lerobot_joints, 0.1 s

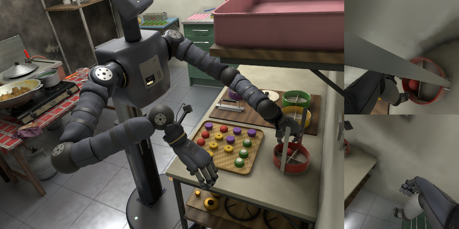R joints 54 62 -45 116 -126 81 -136, 539 -294 245, 0 0 -100, 100 0 0, 47, tips 15 16 124, 21 78 125, 4 79 125, -12 79 122, -28 81 109. L joints 60 11 -62 60 15 -95 70, 668 164 90, -14 19 -97, -81 -59 1, 24, tips 15 -20 124, 15 -74 125, 6 -44 70, -10 -41 62, -22 -40 56. Torso joints 779. Base. Camera 858 -731 833, -56 62 -55, 79 60 -14
{"right_j1.pos": 53.8, "right_j2.pos": 61.9, "right_j3.pos": -45.3, "right_j4.pos": 115.9, "right_j5.pos": -125.9, "right_j6.pos": 80.8, "right_j7.pos": -135.9, "right_grip.pos": 49, "right_thumb_x.pos": 15.2, "right_thumb_y.pos": 15.9, "right_thumb_z.pos": 124.1, "right_index_x.pos": 21.0, "right_index_y.pos": 78.0, "right_index_z.pos": 125.2, "right_middle_x.pos": 4.0, "right_middle_y.pos": 78.6, "right_middle_z.pos": 125.1, "right_ring_x.pos": -12.4, "right_ring_y.pos": 79.2, "right_ring_z.pos": 121.7, "right_little_x.pos": -27.5, "right_little_y.pos": 80.7, "right_little_z.pos": 109.4, "left_j1.pos": 60.2, "left_j2.pos": 10.9, "left_j3.pos": -62.1, "left_j4.pos": 60.2, "left_j5.pos": 15.4, "left_j6.pos": -94.7, "left_j7.pos": 70.3, "left_grip.pos": 25, "left_thumb_x.pos": 15.5, "left_thumb_y.pos": -19.9, "left_thumb_z.pos": 124.2, "left_index_x.pos": 14.7, "left_index_y.pos": -73.5, "left_index_z.pos": 125.1, "left_middle_x.pos": 6.5, "left_middle_y.pos": -43.6, "left_middle_z.pos": 70.0, "left_ring_x.pos": -9.9, "left_ring_y.pos": -40.8, "left_ring_z.pos": 62.1, "left_little_x.pos": -21.9, "left_little_y.pos": -39.8, "left_little_z.pos": 56.4, "t1.pos": 778.8, "forward.pos": 0.0, "left.pos": 0.0, "turn_left.pos": 0.0}

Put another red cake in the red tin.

{"right_j1.pos": 53.8, "right_j2.pos": 61.9, "right_j3.pos": -45.3, "right_j4.pos": 115.9, "right_j5.pos": -125.9, "right_j6.pos": 80.8, "right_j7.pos": -135.9, "right_grip.pos": 50, "right_thumb_x.pos": 15.3, "right_thumb_y.pos": 15.6, "right_thumb_z.pos": 124.1, "right_index_x.pos": 21.0, "right_index_y.pos": 78.1, "right_index_z.pos": 125.2, "right_middle_x.pos": 4.1, "right_middle_y.pos": 78.6, "right_middle_z.pos": 124.9, "right_ring_x.pos": -12.5, "right_ring_y.pos": 79.0, "right_ring_z.pos": 121.7, "right_little_x.pos": -27.5, "right_little_y.pos": 80.6, "right_little_z.pos": 109.4, "left_j1.pos": 60.6, "left_j2.pos": 13.1, "left_j3.pos": -62.4, "left_j4.pos": 71.0, "left_j5.pos": 17.9, "left_j6.pos": -101.5, "left_j7.pos": 71.0, "left_grip.pos": 25, "left_thumb_x.pos": 15.3, "left_thumb_y.pos": -20.0, "left_thumb_z.pos": 124.1, "left_index_x.pos": 14.8, "left_index_y.pos": -73.7, "left_index_z.pos": 125.1, "left_middle_x.pos": 6.5, "left_middle_y.pos": -43.3, "left_middle_z.pos": 73.2, "left_ring_x.pos": -9.9, "left_ring_y.pos": -39.9, "left_ring_z.pos": 64.2, "left_little_x.pos": -20.9, "left_little_y.pos": -39.3, "left_little_z.pos": 58.5, "t1.pos": 778.8, "forward.pos": 0.0, "left.pos": 0.0, "turn_left.pos": 0.0}
